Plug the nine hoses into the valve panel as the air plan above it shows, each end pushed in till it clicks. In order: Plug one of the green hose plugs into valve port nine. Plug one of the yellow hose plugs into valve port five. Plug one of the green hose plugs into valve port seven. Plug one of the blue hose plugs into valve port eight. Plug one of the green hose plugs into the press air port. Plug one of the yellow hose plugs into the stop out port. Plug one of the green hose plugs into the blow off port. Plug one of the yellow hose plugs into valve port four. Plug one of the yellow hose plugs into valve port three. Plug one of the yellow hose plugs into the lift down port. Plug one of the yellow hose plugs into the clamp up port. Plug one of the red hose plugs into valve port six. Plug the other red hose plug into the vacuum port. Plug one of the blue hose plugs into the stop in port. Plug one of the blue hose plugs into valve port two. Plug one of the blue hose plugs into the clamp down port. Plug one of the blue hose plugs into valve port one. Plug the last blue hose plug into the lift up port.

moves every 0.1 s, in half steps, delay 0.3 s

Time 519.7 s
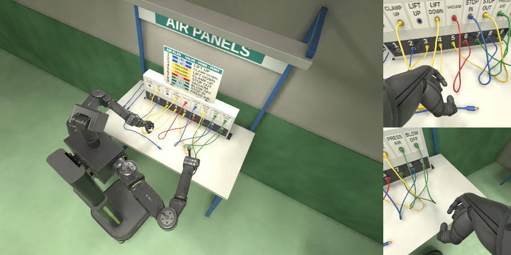C554 R527795394457578545590542513014t514521591i514558591m506537563r492534556l483533550e498756299 L461822460545582465465480409014t514479591i514442592m505463562r492466556l482467550e368775493

L500588496511526488500
L492572502508518491500
L490552506506512494500
L492530507
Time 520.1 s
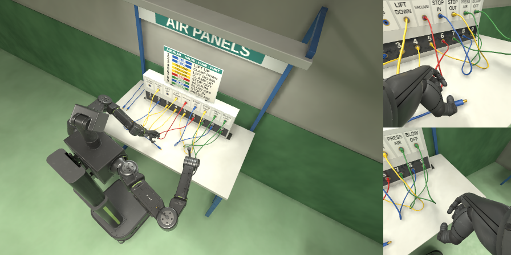C554 R527795394457578545590542513014t514521591i514558591m506537563r492534556l483533550e498756299 L468838451542583464442494419014t514479591i514442592m505463562r492466556l482467550e374786489

hold
hold
hold
hold
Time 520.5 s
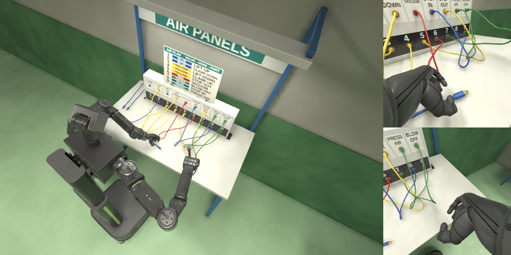C554 R526795394457578545590542513014t514521591i514558591m506537563r492534556l483533550e498756299 L467848452542583463434500425014t514479591i514442592m505463562r492466556l482467550e371791487

hold
L502506497
L507512492
L514524487
L519534483
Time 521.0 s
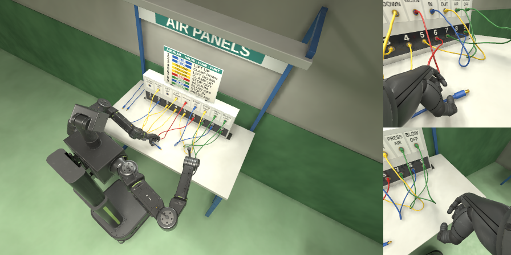C554 R527795394457578545590542513014t514521591i514558591m506537563r492534556l483533550e498756299 L467848452542583463434500424014t514479591i514442592m505463562r492466556l482467550e371791487

L519538483e527524481
L515536485e523522483
L508526491e516516488
L503516495e509512491
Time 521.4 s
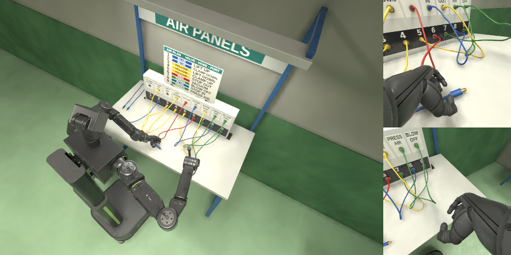C554 R527795394457578545590542513014t514521591i514558591m506537563r492534556l483533550e498756299 L470853450542583463435500424014t514479591i514442592m505463562r492466556l482467550e373794485

L499508497e505506496
L498504499500498500500
hold
Lt500498500i500503500
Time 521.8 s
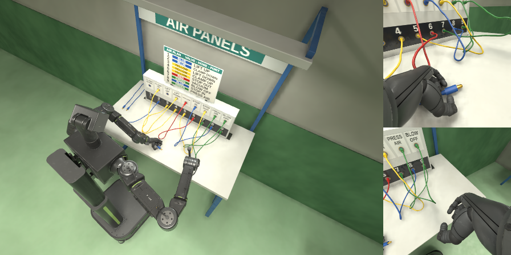C554 R527795394457578545590542513014t514521591i514558591m506537563r492534556l483533550e498756299 L472857449542583463434500424014t514479591i514442592m505463562r492466556l482467550e376797483

Lt500496500i500505500
Lt500496500i500505500
Lt500496500i500505500
Li500505500
